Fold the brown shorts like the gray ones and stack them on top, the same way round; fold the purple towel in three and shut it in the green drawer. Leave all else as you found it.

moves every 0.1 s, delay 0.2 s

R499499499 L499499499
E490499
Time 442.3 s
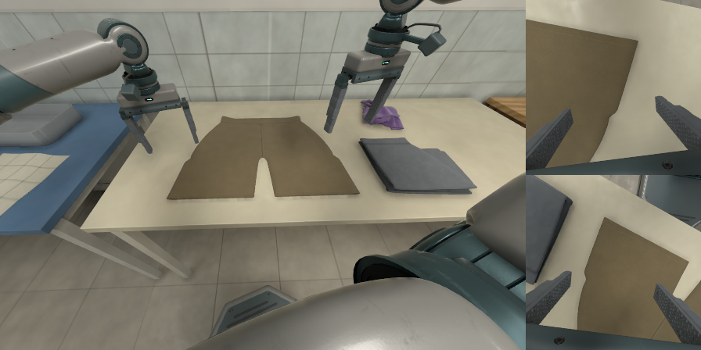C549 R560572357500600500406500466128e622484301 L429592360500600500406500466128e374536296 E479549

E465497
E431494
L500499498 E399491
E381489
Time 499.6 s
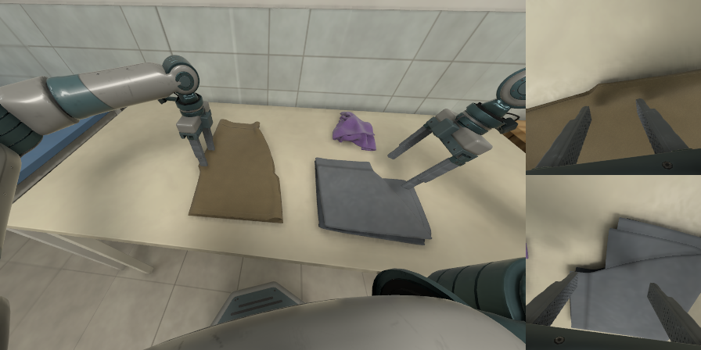C550 R601601336467594505486501401108e663552258 L451611363500600500514500599070e382544313 E488550

hold
R489499500500500499500
R479499502500500498496
R468499504499500497500 L499499498
R462499506499500496497
R457499506499500496500
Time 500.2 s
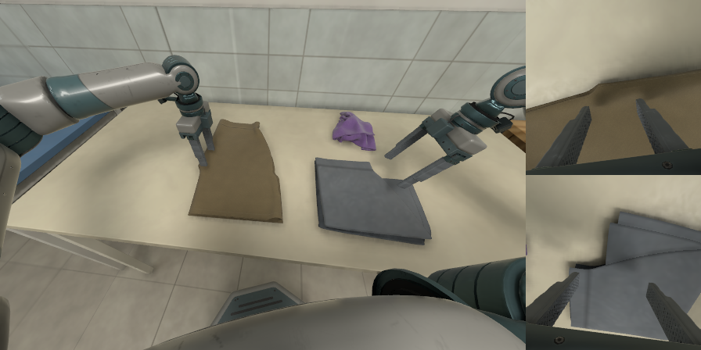C550 R596601337468595505486501401104e662552263 L451610363500600500513500599070e382544313 E488550

R454499507499500495496
R450499507500500495500e483493554 L500500498
R447498508500499494495e479490558
R444498508500499494500 L499500498500499500500
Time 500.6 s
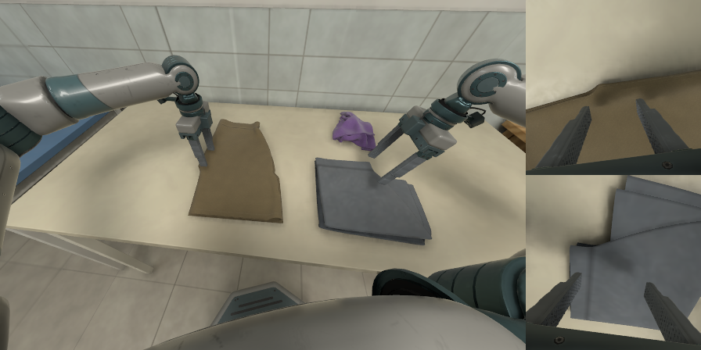C550 R582601340473596504486500401097e659551277 L451611363500600500513500599070e381544313 E488550

R442498508499499494496 L499500498
R440499509499500494500 L499500497
R438499509499500494495 L500500497
R436499509499500494500
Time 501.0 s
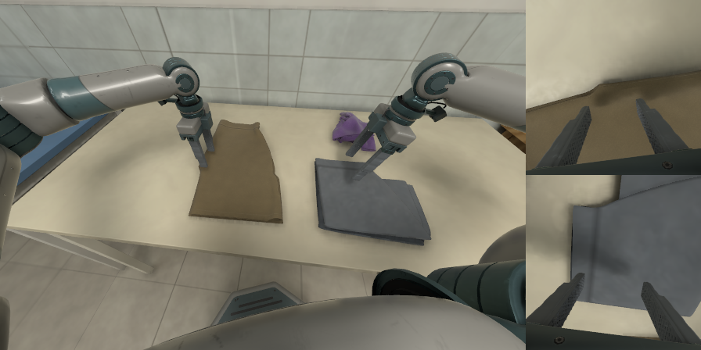C550 R564602343480598502487500401088e650547298 L451611362500600500513500599070e382544313 E488550

R435499509499500494497e444487568 L500500498
R434501509499500494500e439488565 L500501498
R434502510500500494496e435486560 L500501497
R434505510500500494500 L500501497
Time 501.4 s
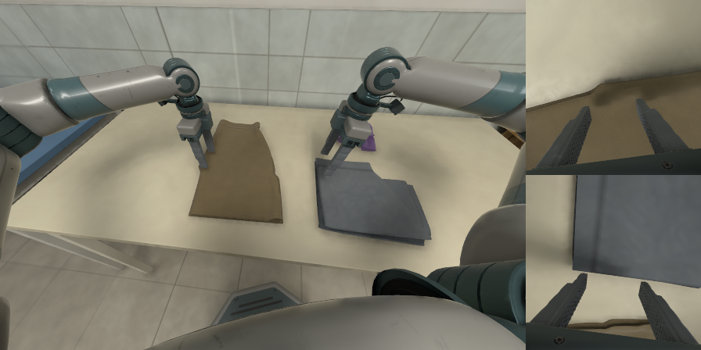C550 R544602346487599501487499401080e633544320 L451612362500600500513500599070e382544313 E488550

R434507510500500495497 L500501497
R438510508500500495500 L500501497
R442511508500500495497 L500502497
R449513507500500496500 L500502497
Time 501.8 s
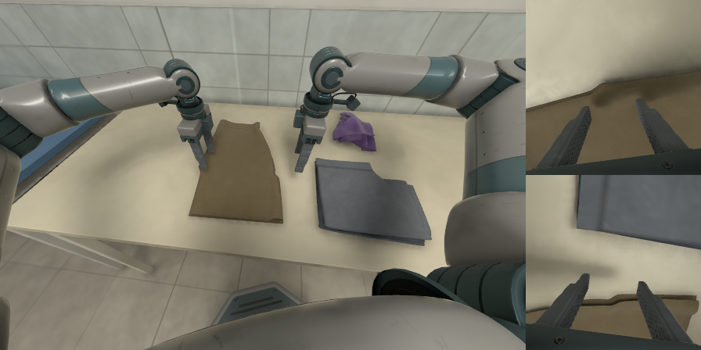C550 R524604350494600500487499401073e612541338 L452612361500600500513500599070e382545313 E488550

R456514505500500496500 L499503498
R464518504500500497500 L499505498
R470521503 L500508497
R476525502 L500512497
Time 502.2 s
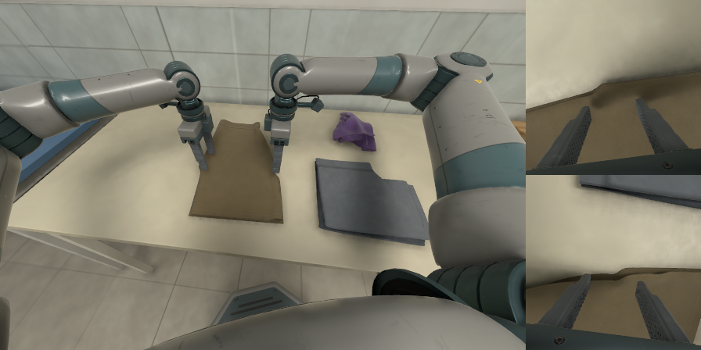C550 R509609352499600499487499401070e594542346 L452613361500600500513500599070e381545313 E488550

R482527501e479514507 L500513497
R489521500 L500510498
R494511500
hold
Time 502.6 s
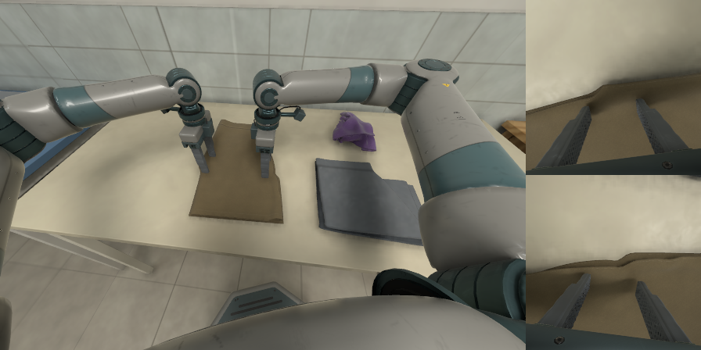C550 R502617353500600499487499401070e587546349 L451618360500600500513500599070e381548313 E488550

hold
hold
R500500499 L500501499
R500502499 L500502499
R500503499 L500503499
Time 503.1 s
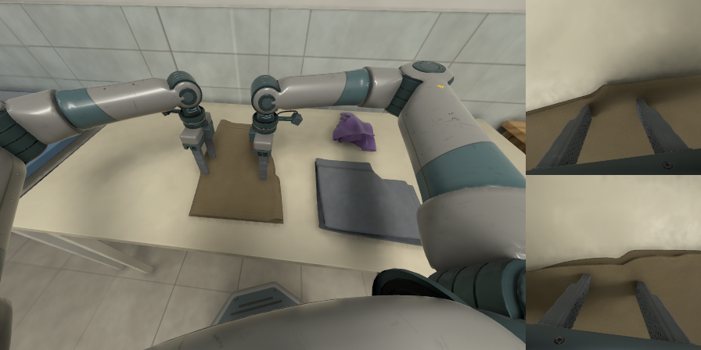C550 R501618354500600500487500401070e586546349 L452618360500600500513500599070e381548313 E488550

R500504499 L500503499
R500504499 L500504499
R500504499 L500504499
R500504499 L500504499
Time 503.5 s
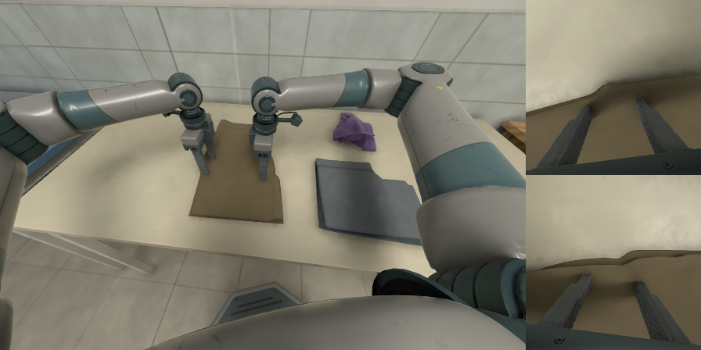C550 R501620354500600500487500401070e586547349 L451619360500600500513500599070e381549313 E488550

R500503499 L500504499
R500504499 L500504499
L500504499
R500503499500500500490 L500503499500500500490
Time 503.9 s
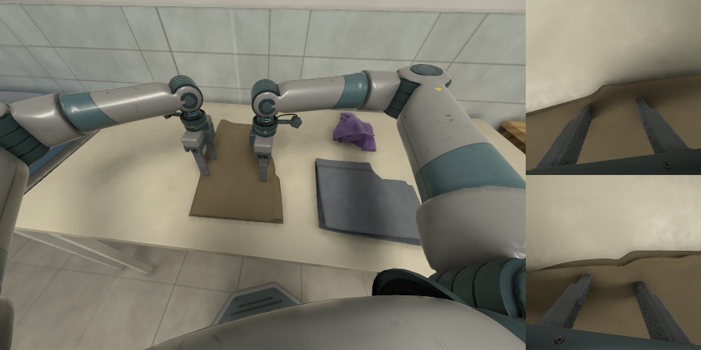C550 R501621354499600500487500401070e586548349 L451621360500600500513500599070e381550313 E488550

hold
hold
hold
R500502499
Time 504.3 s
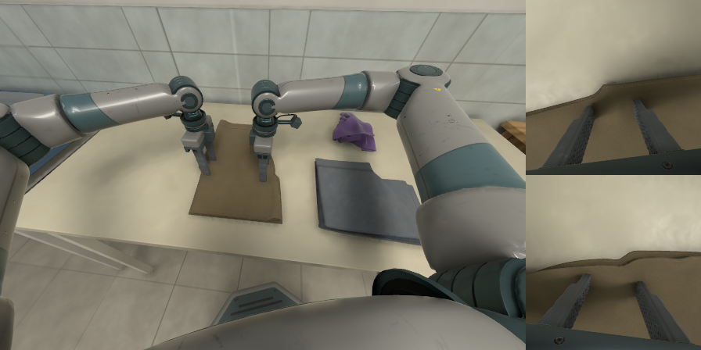C550 R501621354499600500487500401066e586548350 L451621361500600500513500599061e381550313 E488550

hold
R500502499500500500490 L500502499500500500490
R500503499500500500490 L500502499500500500490
hold
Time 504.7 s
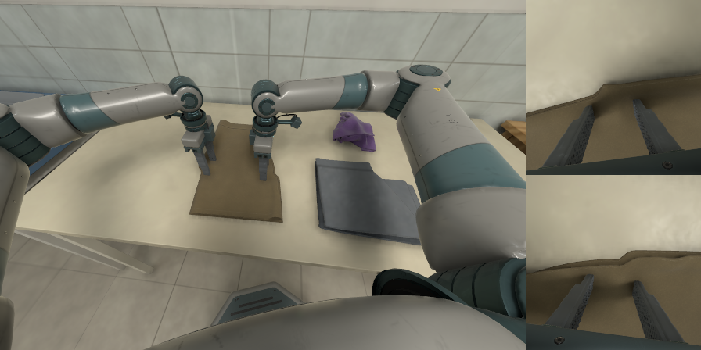C550 R501621354499600500487500401052e586548350 L451621361500600500513500599056e381550313 E488550

hold
R501502499500500500490 L500502499500500500490
R501502499500500500490 L500503499500500500490
L500503499500500500490
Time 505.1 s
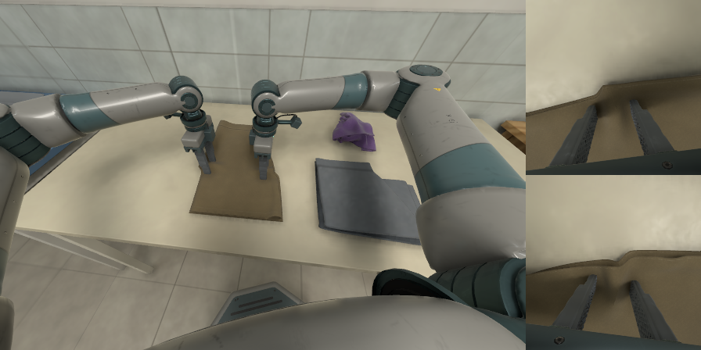C550 R501621354499600500487500401042e586548350 L451621361500600500513500599051e381550313 E488550

hold
R501503499500500499490 L499502499500500500490
R500503499500500499490 L499502499500500500490
hold
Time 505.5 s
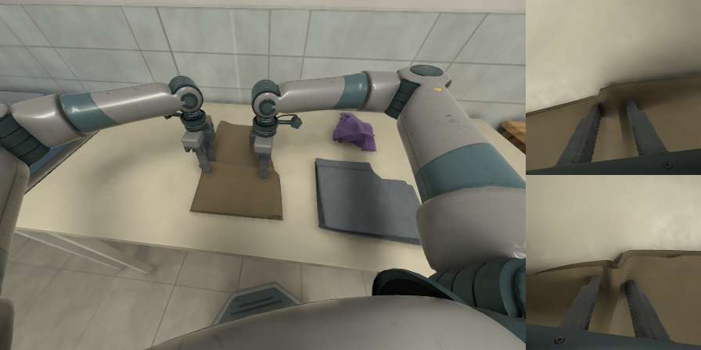C550 R501621354499600500487500401033e586548350 L451621361500600500513500599033e381550313 E488550

hold
R501502499500500500491 L500503499500500501491
hold
R501503500
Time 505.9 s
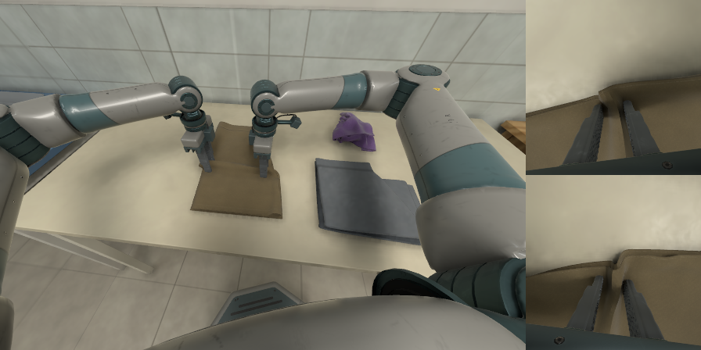C550 R501621354500600500487500401024e586548350 L451621361500600500513500599025e381550313 E488550

hold
R501503500500500500490 L500502499500500500490
R501502499500500500490 L500502499500500500490
L499503500
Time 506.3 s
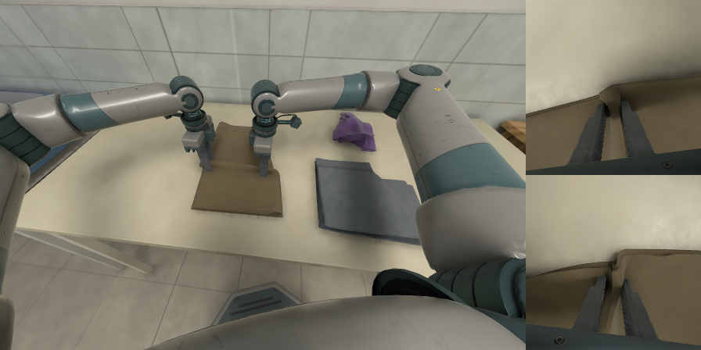C550 R501621354500600500487500401016e586548350 L452621361500600500513500599016e381550313 E488550

R501503499
R501503499499500500492 L499502500500500500492
R501503499499500499492
R501503500500500499497 L500503500
hold
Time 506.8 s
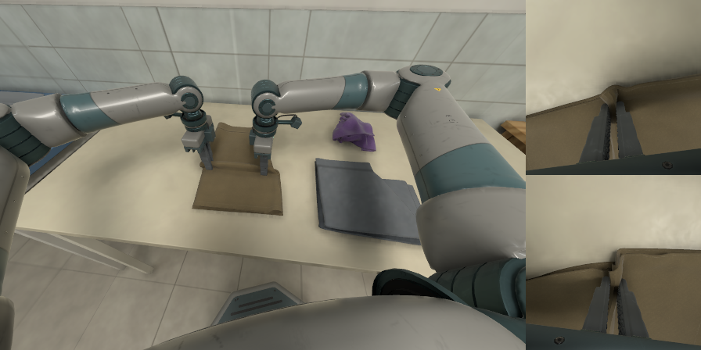C550 R501621354499600500487500401012e586548350 L451621361500600500513500599010e381550313 E488550

R501502500500500500494 L500503500500500500495
L500503500500500500495
R501503500
hold
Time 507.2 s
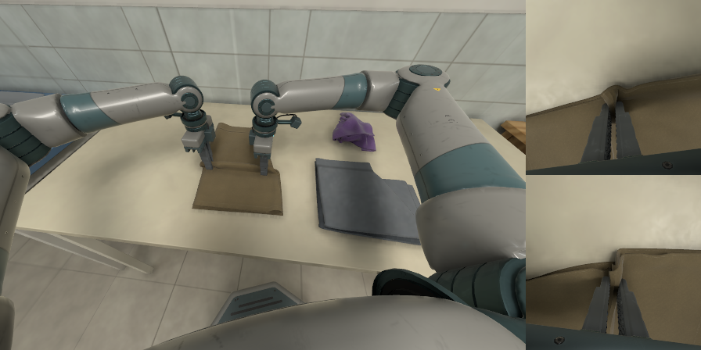C550 R501621354500600500487500401011e586548350 L452621361500600500513500599008e381550313 E488550

hold
L500502500
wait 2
R501496500 L500496500
R501489500 L500488500
R500481500 L500481500
R500475499 L500475499
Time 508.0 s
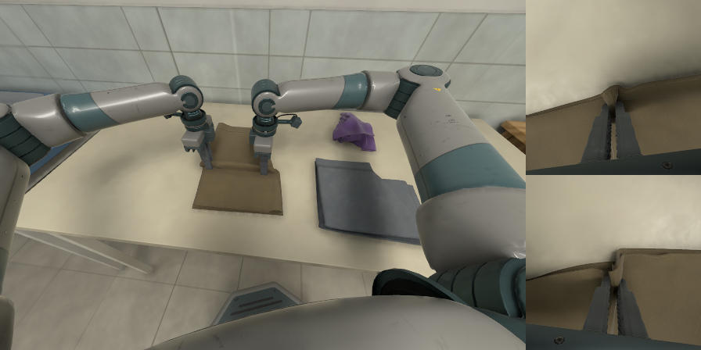C550 R501620354499600500487500401011e586548349 L452620360500600500513500599007e381550313 E488550

R500471498 L500472498500501500500
R500470499501500499500 L500470498
R500468500 L500467500
R500467501500500499500 L500466500
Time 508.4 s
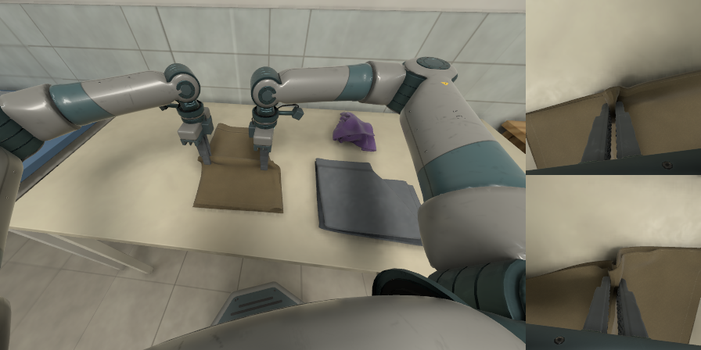C550 R501612353500600500487500401011e586543349 L452612360500600500513500599007e381545312 E488550

R501464501 L500464501
R501463501 L500462501e506479501
R501461502e498477497 L500461502e506477500
R500459503 L500460503
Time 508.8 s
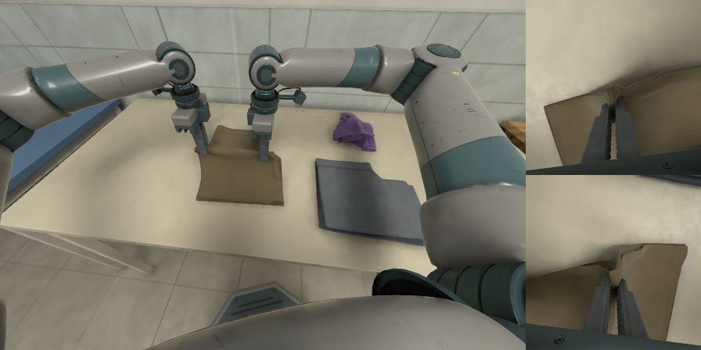C550 R502601354500600500487500401011e586537348 L452601361500600500514500599007e382539312 E488550

R501458504 L501459504
R501458505 L501458505
R501458507501499500500 L501457507501499500500
R501458508502499500500 L501458508502499500500
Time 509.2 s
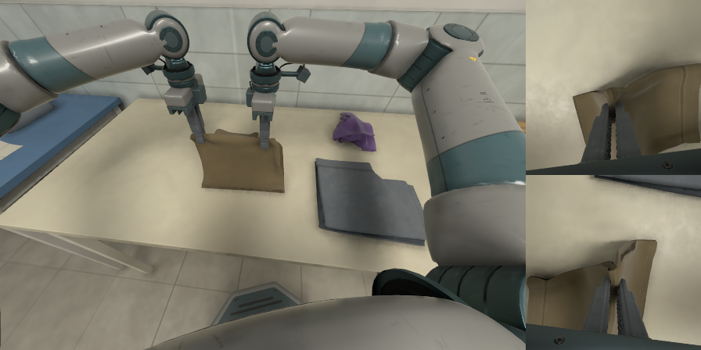C550 R502588356500600500487500401011e585529347 L452588362500600500514500599007e384532312 E488550

R500457511504498499500 L500457510504498500500
R499456515506498499500 L499456512505498500500e508475497
R498456520507497499500 L498456515506497500500
R498457524507497499500e490477495 L497457518507496500500
